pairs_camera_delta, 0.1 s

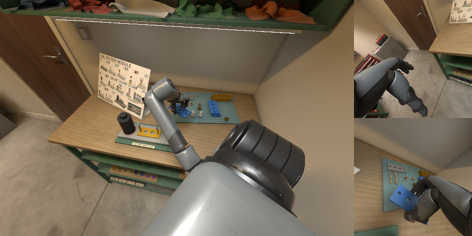R 10 -49 711, 0 66 75, 66 -56 50, 48, tips 16 14 123, 26 79 125, 6 79 124, -13 42 57. L -548 212 306, 0 67 74, 74 50 -45, 96, tips 17 13 122, 29 -106 123, 6 -107 125, -18 -107 121. Base. Head -48 48. Camera 624, 0 -67 -74

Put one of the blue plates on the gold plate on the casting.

R: position x=-47 y=+14 z=-24 rotation rx=-0.2 ry=-6.4 rz=-6.4 grip=-15 thumb thumb_x=+2 thumb_y=+24 thumb_z=-5 index index_x=-1 index_y=-12 index_z=-2 middle middle_x=+0 middle_y=-12 middle_z=-3 ring ring_x=+0 ring_y=-1 ring_z=+0 | L: position x=+0 y=+0 z=+0 | base forward=+0 left=+0 turn_left=+0.0
